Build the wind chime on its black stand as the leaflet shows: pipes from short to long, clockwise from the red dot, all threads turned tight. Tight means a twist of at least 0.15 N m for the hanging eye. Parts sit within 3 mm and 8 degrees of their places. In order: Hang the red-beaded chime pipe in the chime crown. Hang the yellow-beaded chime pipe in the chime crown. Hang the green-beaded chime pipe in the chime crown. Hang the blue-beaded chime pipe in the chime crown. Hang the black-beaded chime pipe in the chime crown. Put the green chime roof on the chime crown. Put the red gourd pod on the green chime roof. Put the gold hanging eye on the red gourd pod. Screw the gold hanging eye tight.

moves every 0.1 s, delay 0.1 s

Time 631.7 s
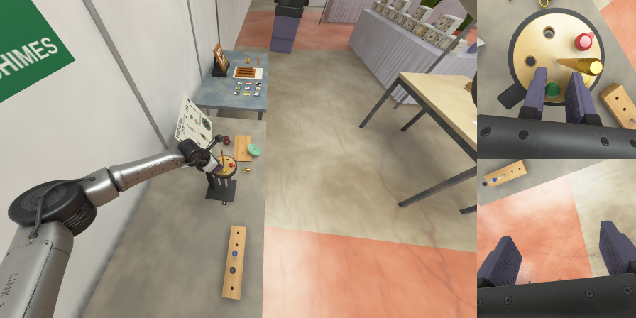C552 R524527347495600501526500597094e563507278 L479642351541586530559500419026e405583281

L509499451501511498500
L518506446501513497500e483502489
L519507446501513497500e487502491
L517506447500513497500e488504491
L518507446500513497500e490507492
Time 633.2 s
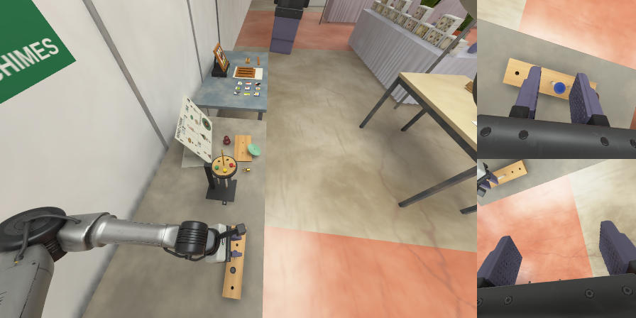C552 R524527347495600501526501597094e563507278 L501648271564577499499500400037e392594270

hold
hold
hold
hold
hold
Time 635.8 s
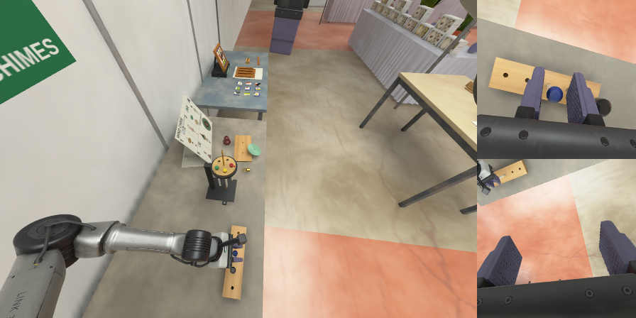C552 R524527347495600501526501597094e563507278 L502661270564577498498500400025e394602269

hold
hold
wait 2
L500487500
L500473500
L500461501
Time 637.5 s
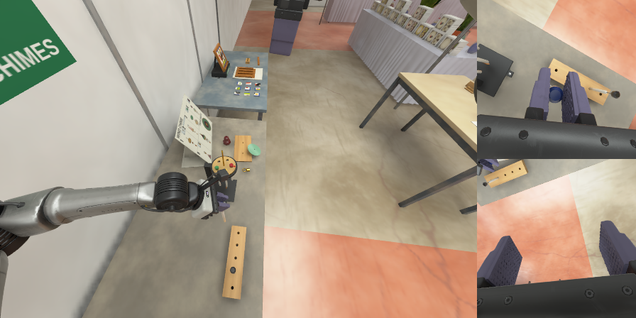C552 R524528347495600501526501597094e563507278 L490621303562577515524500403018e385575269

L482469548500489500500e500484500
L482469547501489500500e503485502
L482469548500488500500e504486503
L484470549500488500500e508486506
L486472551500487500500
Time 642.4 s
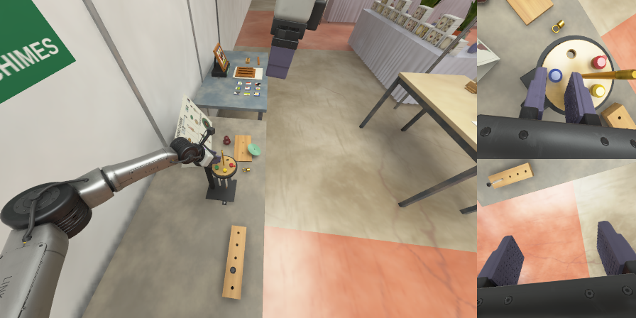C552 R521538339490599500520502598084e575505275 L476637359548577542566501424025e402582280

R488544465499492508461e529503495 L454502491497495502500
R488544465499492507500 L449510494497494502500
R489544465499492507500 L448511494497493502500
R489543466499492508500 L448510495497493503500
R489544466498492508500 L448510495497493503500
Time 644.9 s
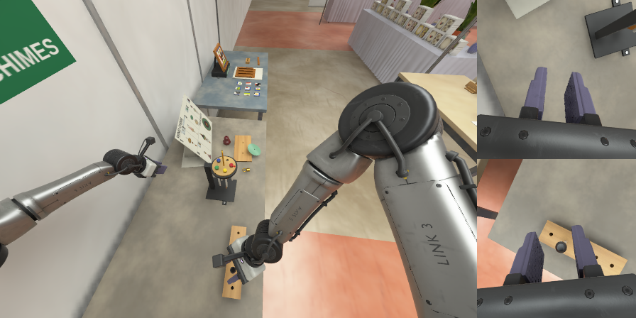C552 R494644256444577469452501588036e556540297 L417645351529585544583500445025e375580258

hold
hold
R500503500
R501517501e504523506
R501531501e510540511
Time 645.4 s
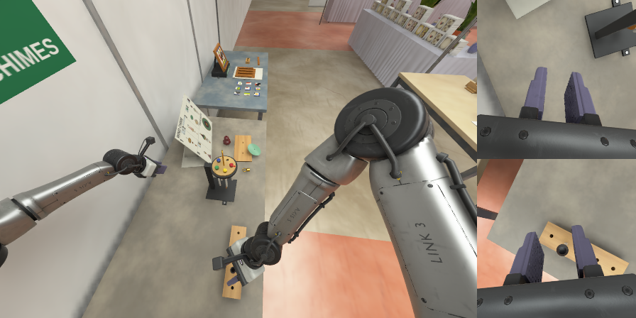C552 R494644256444577469452500588036e556541298 L417645351529585544583500445025e375580258

R501532501e508541509
R500523500e504529505
R500511501e502514502
Re502503501
hold
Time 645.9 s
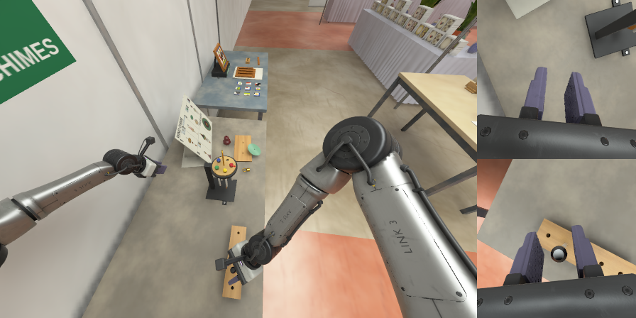C552 R494657256444576469452500588036e560557301 L417645351529585544583500445025e375580258

R500500500500500500473
hold
hold
hold
hold
hold
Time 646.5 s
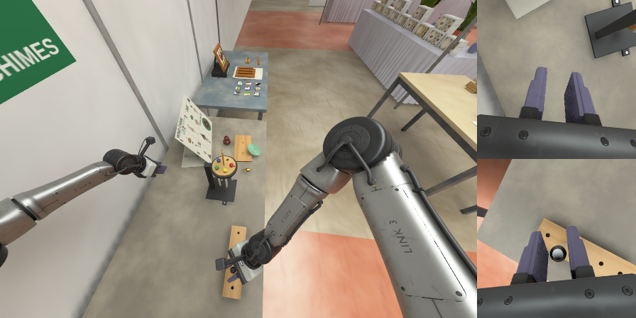C552 R494657256444576469452500588021e560557301 L417645351529585544583500445025e375580258

hold
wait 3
R500487500
R500473500
R500462500
R500458502500500500500
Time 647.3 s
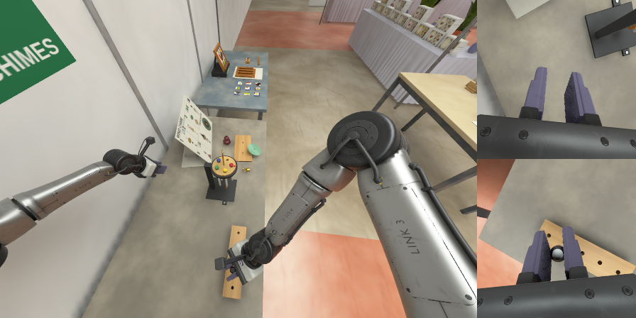C552 R494652257444577469452500588017e560551300 L417645351529585544583500445025e375580258

R501458516500503500500
R501461532500507500500
R502465545500510500500
R502469550500511500500
R502472552500511501500
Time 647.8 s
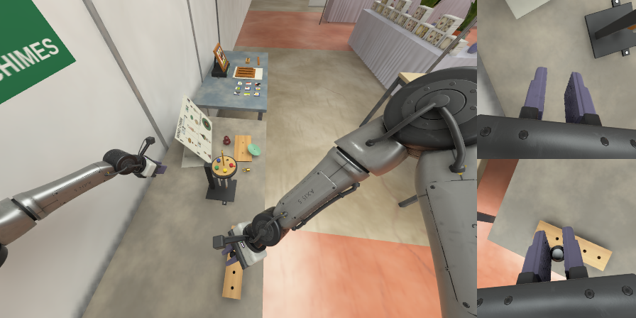C552 R495631267442577474459500591017e571533294 L417645351529585544583500445025e375580258

R502473552500512500500
R502472552500512500500
R501472552500512500500
R502472552500512500500e508487491
R502472552501512500500e503487492
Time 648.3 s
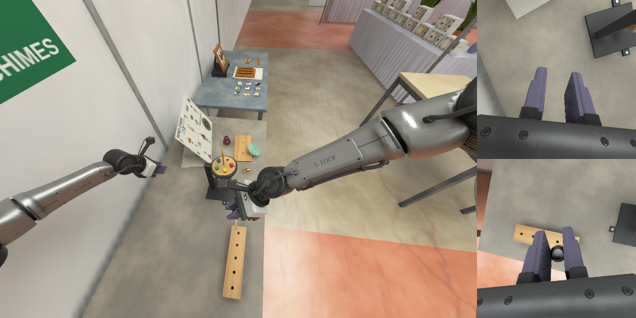C552 R496617294437577486479501598017e583525288 L417645351529585544583500445025e375580258

R502472552501511500500e501489493
R502472552500511500500e498491495
R502472552500512500500e495492496
R502472553501512500500e492494498
R500474553501513500500e492500502
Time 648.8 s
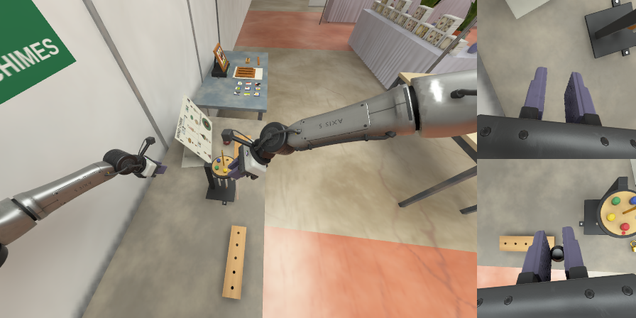C552 R497602321436577499499501600017e583520285 L417645351529585544583500445025e375580258

R497476554500514500500e492507506
R491481554500513500500e488515512
R485485554501511500500e483522516
R478492553501511500500e475528519
R474499549500512501500e469531519
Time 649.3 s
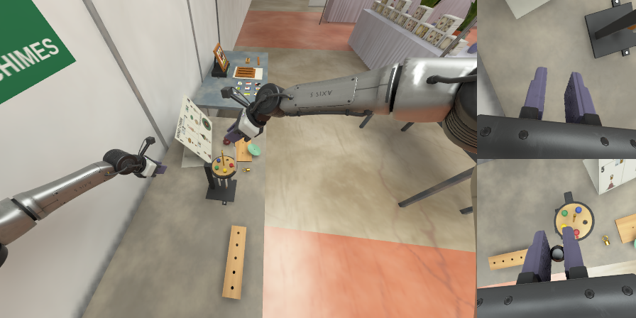C552 R494591349437577513521500598017e577525289 L417645351529585544583500445025e375580258

R478510535500509501500e473528515
R487517520501505500500
R495514508
R498506502
R499501500
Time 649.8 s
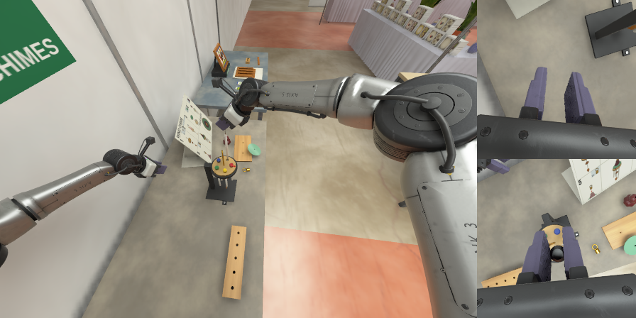C552 R486595364439577521533500594017e566537296 L417645351529585544583500445025e375580258

hold
hold
hold
R500503500
R499507500
R499512500
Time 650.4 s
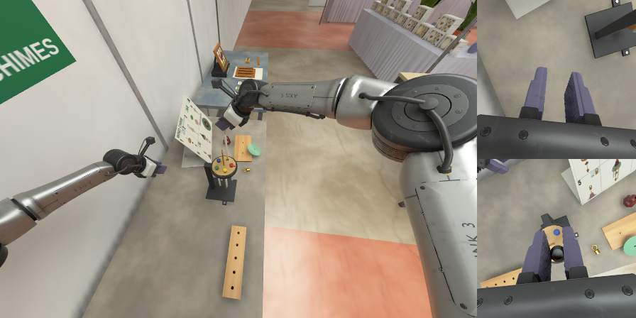C552 R486595364439577521533500594017e566537296 L417645351529585544583500445025e375580258

R500517500
R500529500
R500541500
R500548499
R501548500
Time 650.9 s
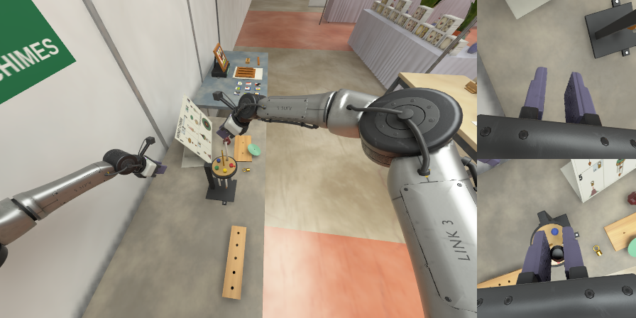C552 R485608364439577521533500594017e565544298 L417645351529585544583500445025e375580258

R501547500
R500547500
R500547500
R501546500
R501537500e495527502
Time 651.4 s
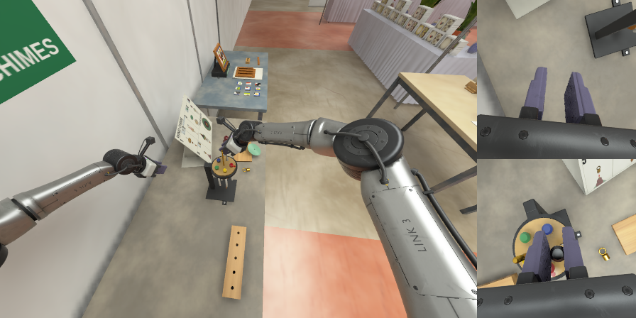C552 R485632364439577521533500595017e564560302 L417645351529585544583500445025e375580258

R500526500e494518501
R500513500
hold
hold
hold
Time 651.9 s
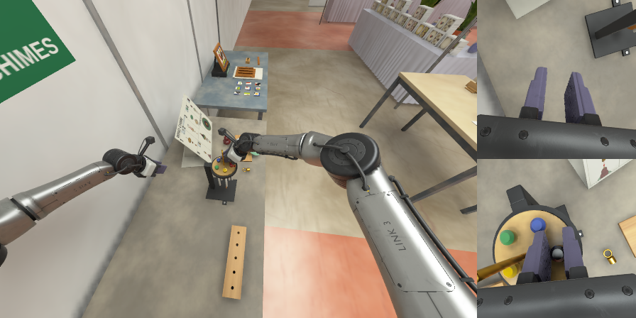C552 R486644364439577521533500594017e562568302 L417644351529585544583500445025e375580258

L500500500
hold
hold
hold
R501500500500500500510
R501500500500500500508
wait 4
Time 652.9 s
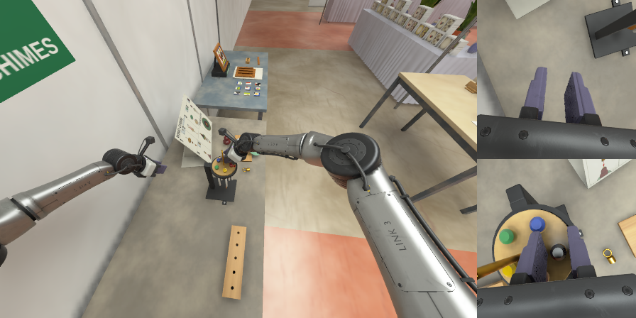C552 R486644364439577521533500594026e563568302 L417644351529585544583500445025e375580258

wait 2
R512486495 L512483508501499500500
R526475491 L525465516501498500500
R540475493499503499500 L534455522501497499500
R545488494498506497500 L533457521500497500500
R549504494497508495500 L530457519500497500500
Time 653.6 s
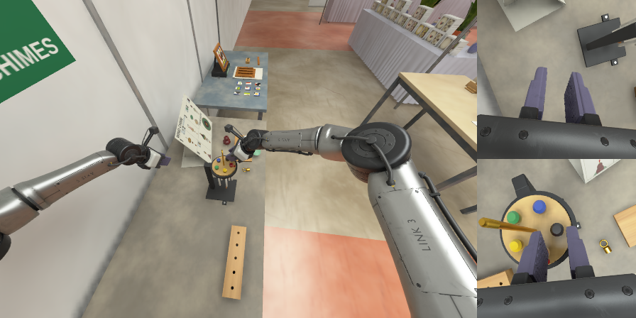C552 R495636362440577522534500594025e572560301 L425633356529584546585500447025e378575263

R554515496497510494500 L531456520500497500500
R557521498497512493500e524493494 L532457521500497499500e524477520
R553519498497512493500e523497495 L532457520500497500500
R533513499 L531457520501497500500
R512505499499503498500 L529459519
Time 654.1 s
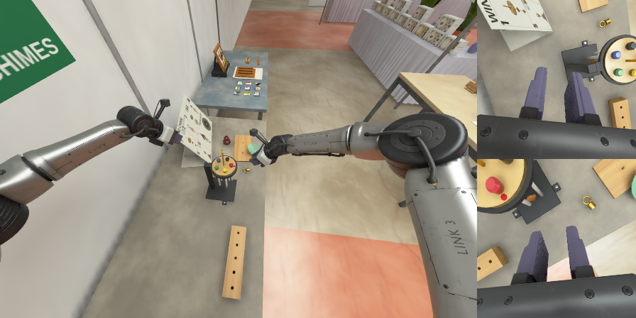C552 R522643360453584528551500586025e585554298 L441611366526584547587500451025e390565273

R501501500 L519474512
L507490504500499500500
L500500500
hold
hold
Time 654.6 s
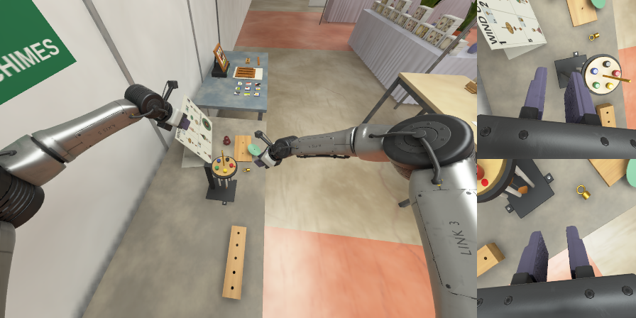C552 R525645359455585528553500585025e586554298 L450600371525584548589500454025e398560278

B504499501
B513497504
B525494508
B536492512
B545490515
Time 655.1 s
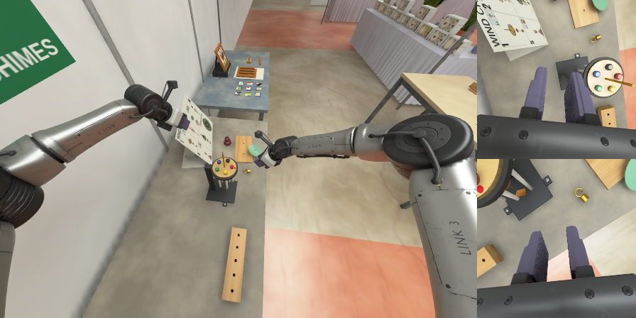C552 R525645359455585528553500585025e586553298 L449601371525584548589500454025e398560278

B552487517
B558485519
B563484521
B567482522
B569479523
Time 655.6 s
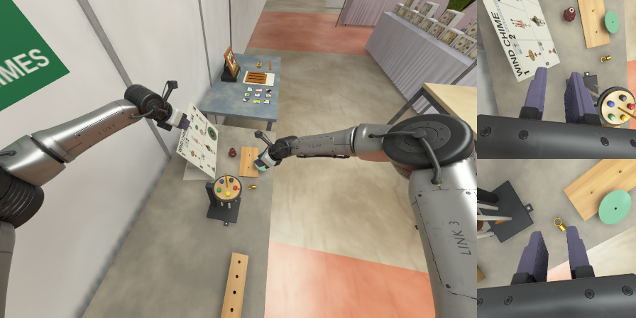C552 R525645359455585528553500585025e586554298 L449600371525584548589500454025e398560278

B568478523
B566478522
B563478521
B559479520
B552480518
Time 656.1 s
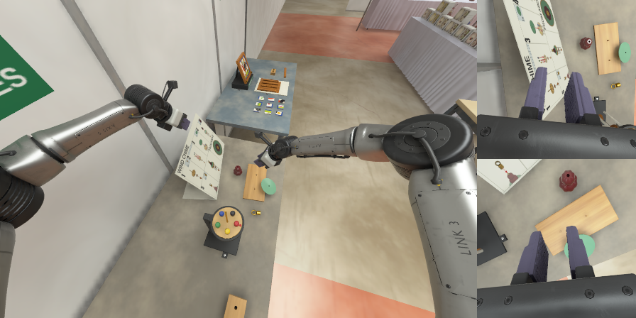C552 R525645360455585528553500585025e586554298 L449600371525584548589500454025e398560278

B544482515
B535485512
B526489509
B515493506
hold
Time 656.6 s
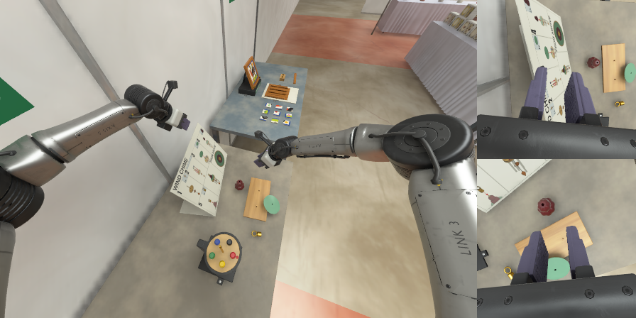C552 R525644360455585528553500585025e586554298 L449600371525584548589500454025e398560277

hold
hold
hold
hold
hold
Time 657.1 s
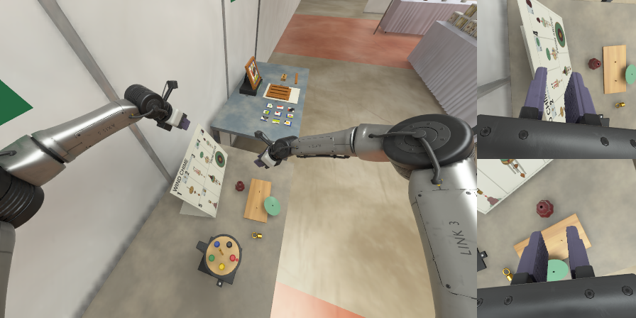C552 R525645360455585528553500585025e586554298 L449600371525584548589500454025e398560278

hold
R500502500 L500502500
R500508500e500508500 L500508500e500508500
R500516500e500516500 L500516500e500516500
R500524499e500523500 L500524499e500523500
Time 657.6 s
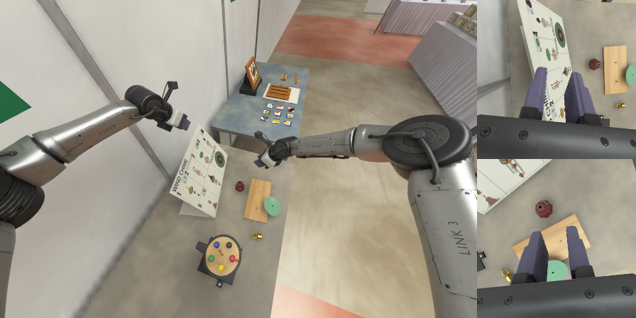C552 R525645360455585528553500585025e586553298 L449601371525584548589500454025e398559278

R500528500e500526501 L500528500e500525500
R500524500e500523501 L500525500e500522500
R500518500e500518500 L500518500e500518500
R500517501e500518500 L500517500e500518500
R500519500e500519500 L500519500e500519500
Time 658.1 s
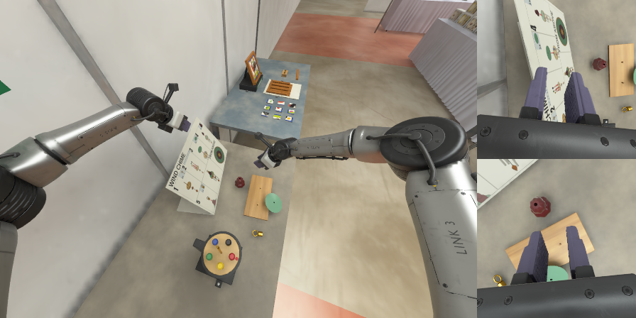C552 R525647359455585528553500585025e586554298 L449602371525584548589500454025e398560278

R500518500e500518500 L500518500e500519500
R500517500e500517500 L500516500e500518500
R500515500e500516499 L500515500e500516500
R500510500e501511499 L500510500e501513500
hold
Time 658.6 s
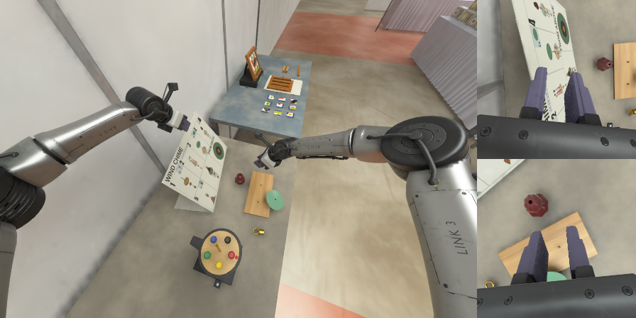C552 R525646359455585528553500585025e586554298 L449601371525584548589500454025e397559278

hold
hold
hold
R500501498499499499503
R500504495498494496500e502506500
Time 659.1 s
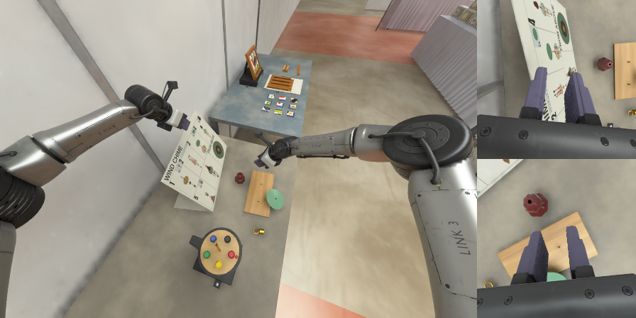C552 R525645359455585528553500585025e586554298 L449601371525584548589500454025e398560278

R499506492496488492500e503513501
R500509489494484489500e502517502
R500508489494483488500e501518502
R501509489494484488500e499518502
R501509489494484489500e498519502
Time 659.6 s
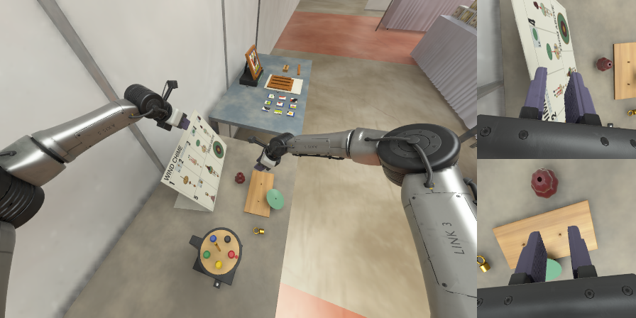C552 R525648355465593511532500595028e587559298 L449600371525584548589500454025e398560278

R501508488494484489500e494516503
R501508489494484489500e489510503
R500508489494484488500e483506504
R500507489494484488500e483508504
R500507490494484489500e486512503
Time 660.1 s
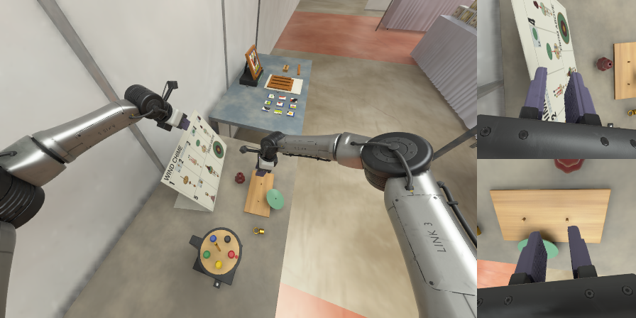C552 R525652349484598494505507600028e583566300 L449600371525584548589500454025e398560278

R502508490494484489500
R502507489494484489500
R501507490494484488500
R501507490494484488500
R501507491494484489500e483511501
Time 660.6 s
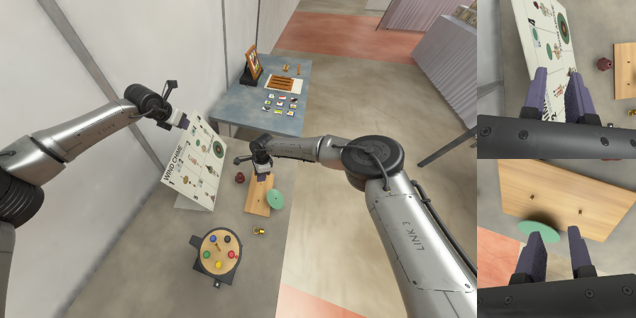C552 R526655344507598482479520596028e574570301 L449600371525584548589500454025e398560278

R502507490494484489500e484511501
R502507490494484489500e482509501
R502507491494484488500e482510500
R501506491494484488500e483514500
R501506491494484488500
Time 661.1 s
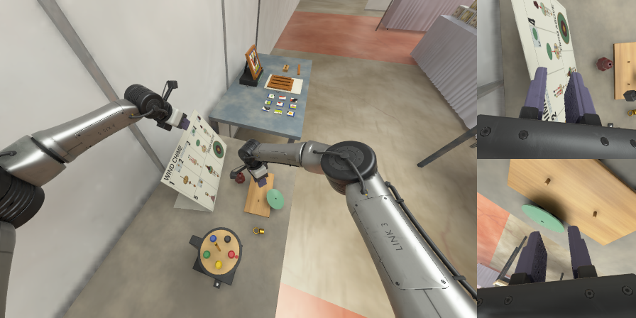C552 R527659339533592477459536584028e565575302 L449600371525584548589500454025e398560278

R501506491494484489500
R501507491494484489500
R502506492494484489500e487513498
R501505492494484488500e488515497
R501506492494484488500e485512497
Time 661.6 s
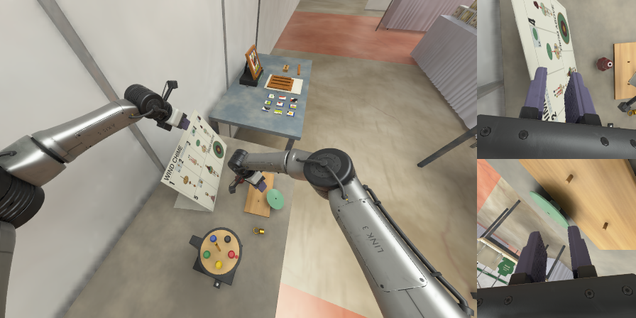C552 R528662335556580480446554565028e556580301 L449600371525584548589500454025e398560278

R500506492494484489500e483505497
R501506492494484489500
R501505492494484488500
R500505492494484489500
R500505493495484489500
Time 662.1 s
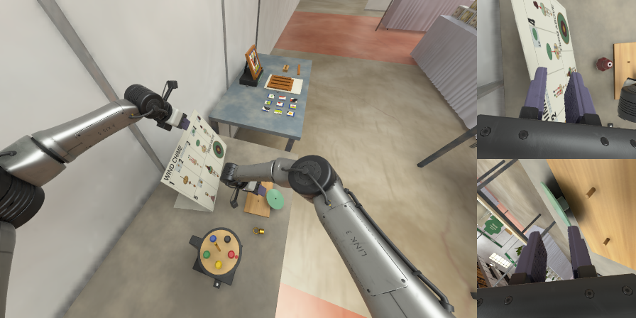C552 R528665331575565492443571542028e548584300 L449600371525584548589500454025e398560278

R501505493495484489500
R500506493494484488500
R500506493494484489500
R499506493494484489500
R500504494494485489500e496510496
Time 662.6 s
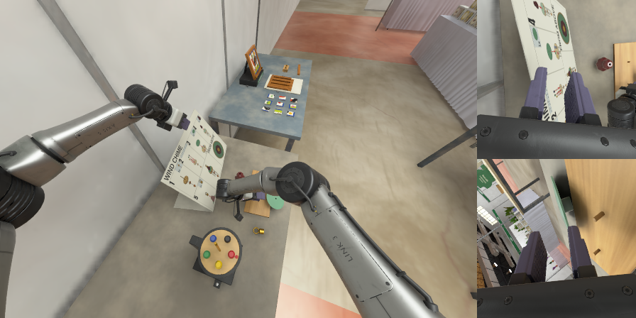C552 R528668327587549509450585518028e541587298 L449600371525584548589500454025e398560278

R499503496496491493500e500510497
R500501498499497497500
hold
hold
hold
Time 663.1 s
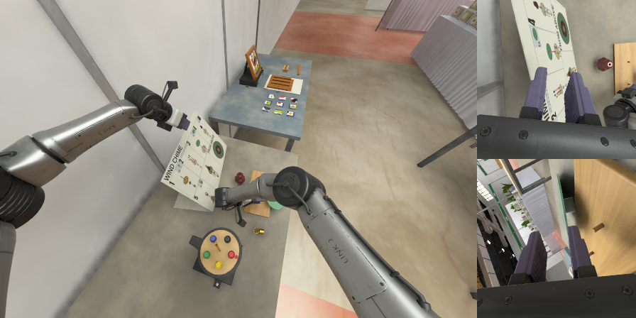C552 R528669326589542517456589509028e540591297 L449600371525584548589500454025e398560278

R510508502
R519515504
R521515504
R514509503
R510505502
R509504502e511504501
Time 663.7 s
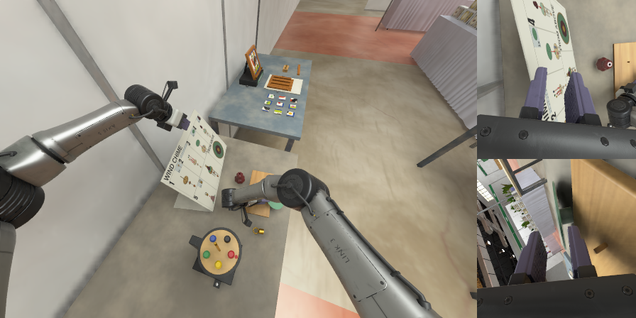C552 R535674327589542517456589509028e543594297 L449601371525584548589500454025e397560278

R507503501
hold
hold
R498500501500500500472
hold
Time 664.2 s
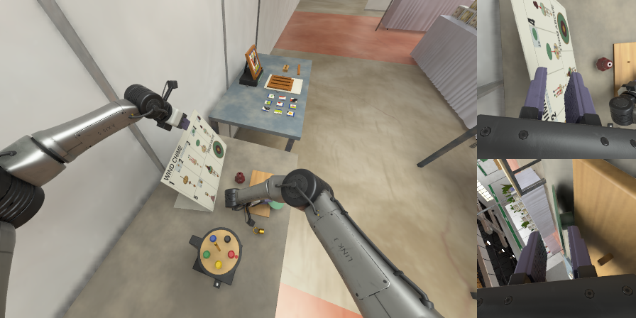C552 R537675327589542517456589509028e546595297 L449600371525584548589500454025e398560278

R500500500
hold
hold
hold
hold
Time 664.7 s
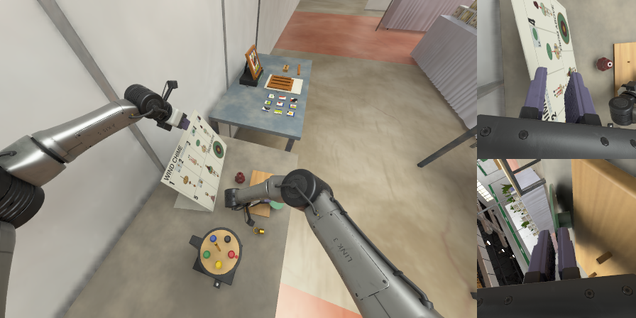C552 R537675327589542517456589509003e546595297 L449600371525584548589500454025e398560278

hold
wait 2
R500494500
R500487500
R500483500
R500485500500500500500
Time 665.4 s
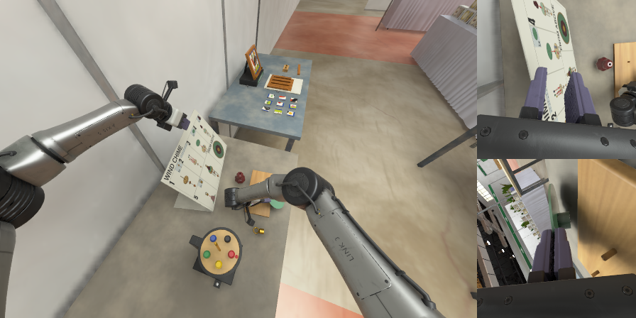C552 R537673327589542517456589509002e547593298 L449600371525584548589500454025e398560278

R500491500
R501496500
hold
R500500500
hold
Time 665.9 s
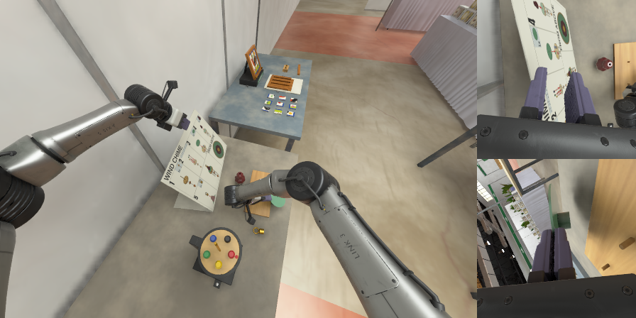C552 R537668327589542517456589509002e548589299 L449600371525584548589500454025e398560278

hold
hold
R498483497499503501500
R495466493499508502500
R491461490499514504500
R488469486498518505500
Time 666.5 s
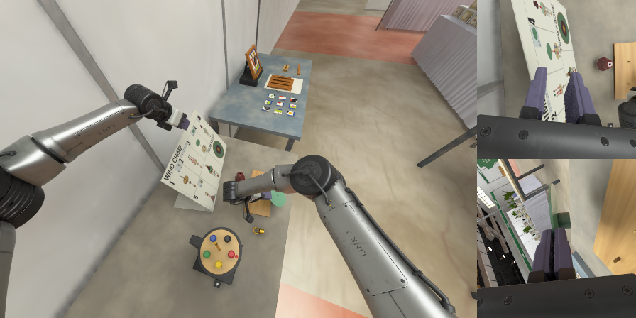C552 R536660326589545511454588512002e550584300 L449600371525584548589500454025e398560278

R486473484497520505500
R486473483497520505500e502484502
R486473484497520505500e502480501
R486472484498520505500e504479501
R486473484498520505500e502477502
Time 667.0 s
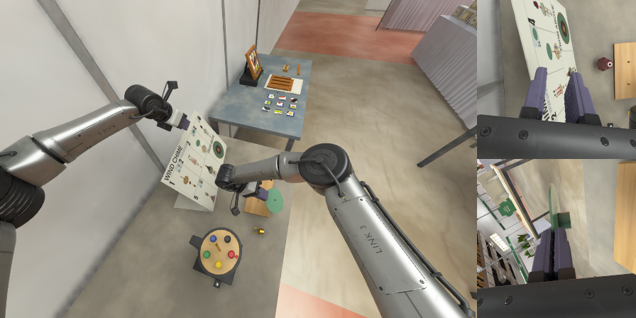C552 R529647317582553479452584524002e552576301 L449601371525584548589500454025e398561278

R485473484497520505500e504479501 Le500503500
R484472484497520506500e506483501
R485473485497520506500
R486474485497519505500
R485473485497520505500
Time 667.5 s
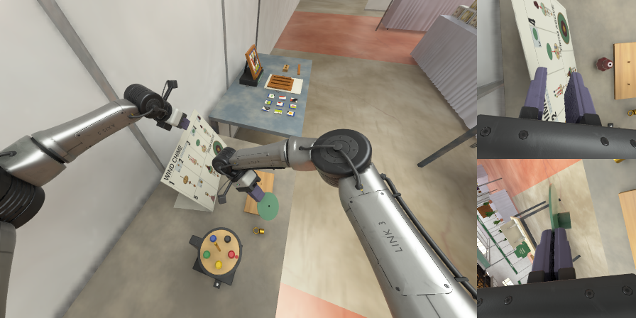C552 R521632309564559451454581537002e555566302 L449600371525584548589500454025e398560278

R484474485497520505500
R485473485496519504500
R484469483492517500500
R483465482488515496500e500491499
R481463482486514495500e496490499
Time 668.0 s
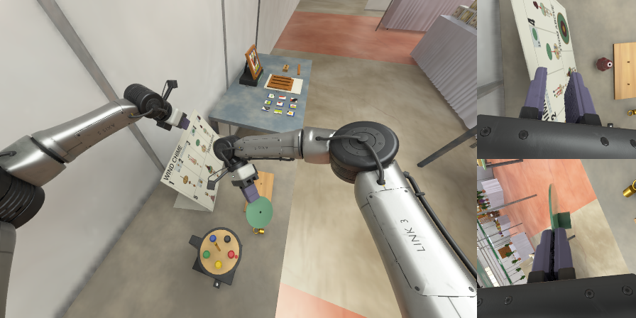C552 R513617301542556428464583543002e562561302 L449600371525584548589500454025e397560278

R482463482485513494500
R483465483485513494500
R484467483485513494500
R483469484486514494500
R483472484485514494500
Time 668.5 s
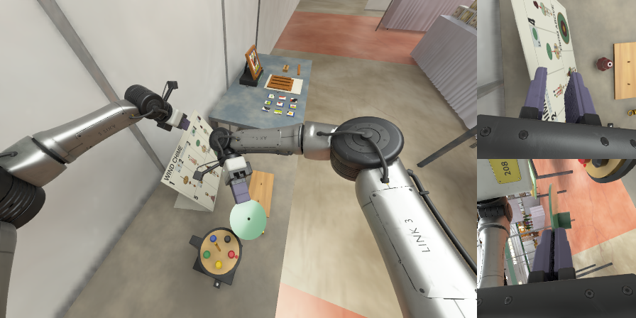C552 R504600292527531409481595527002e561558301 L449601371525584548589500454025e398561278

R481473483485514494500
R479474480486513494500
R476480478486513494500
R475490477486513495500
R480505482490509497500
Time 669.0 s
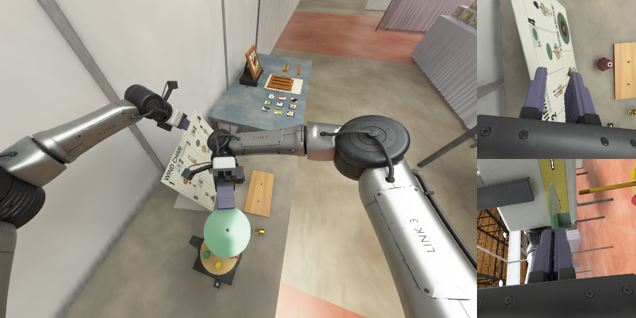C552 R493588282506505400496600505002e562557301 L449600371525584548589500454025e398561278

R487515489495505498500
R494514495
hold
hold
hold
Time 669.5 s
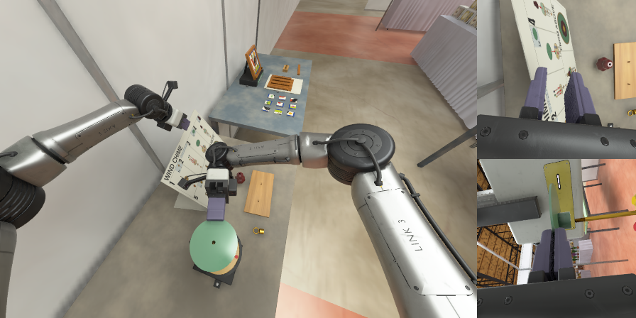C552 R488592278499498400498600498002e561562302 L449600371525584548589500454025e398560278

hold
R500501501498500499500
R500502503497500498500
R500504502
R500505501499500499500
R500506500
